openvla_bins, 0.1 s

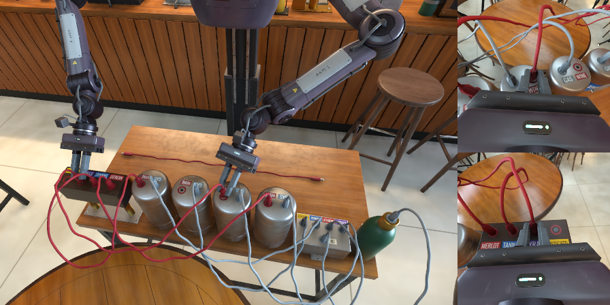R -451 68 780, -10 99 -7, -99 -10 12, 15. L -12 103 718, -40 92 0, -86 -37 35, 15. Base. Camera 859, -3 -63 -78

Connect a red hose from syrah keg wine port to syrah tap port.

129 130 133 130 129 128 1 129 130 133 130 129 129 1 128 128 128
